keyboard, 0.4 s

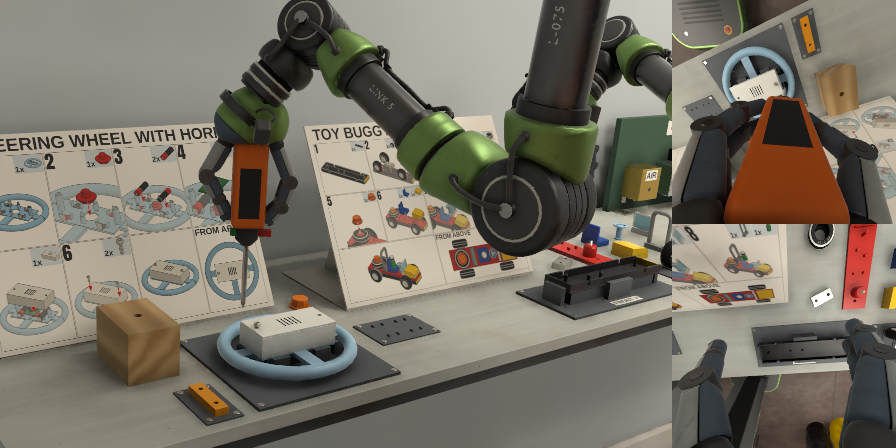R 406 331 1513, -9 99 12, 81 0 59, 126, tips 0 -75 146, 12 74 147, -12 74 147. L -90 312 1091, 0 100 -1, -99 -1 -15, 35, tips 0 27 145, 12 -26 147, -12 -26 146. Base. Camera 524, 2 28 96, 100 -7 0

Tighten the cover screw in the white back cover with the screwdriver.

L> d8 f9 w1 e2 x15
